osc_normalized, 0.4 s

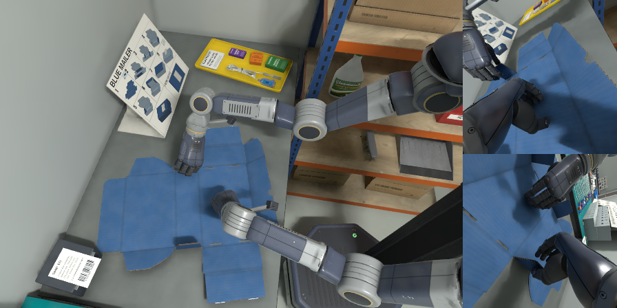R 668 -247 864, 42 -14 -90, -8 98 -19, 22, tips 15 28 124, 21 64 126, 4 64 125, -12 65 122, -28 66 109. L 531 -93 819, -2 5 -100, -29 96 5, 39, tips 15 -19 124, 21 -72 125, 4 -74 125, -13 -75 122, -27 -77 109. Base. Camera 549 269 1760, -2 -52 -85, -100 3 1

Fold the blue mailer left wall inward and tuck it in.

[0.000, 0.000, 0.000, 0.000, 0.000, 0.000, 0.85, 0.000, 0.027, 0.000, 0.000, -0.043, 0.001, 0.000, -0.038, 0.000, 0.000, -0.038, 0.000, -0.001, -0.038, 0.000, 0.001, 0.002, 0.000, 0.000, 0.000, 0.000, -0.01, 0.000, 0.000, 0.000, 0.000, -0.014, -0.001, 0.000, 0.000, 0.000, 0.000, 0.000, 0.000, 0.000, 0.000, 0.000, 0.000, 0.000, 0.000]
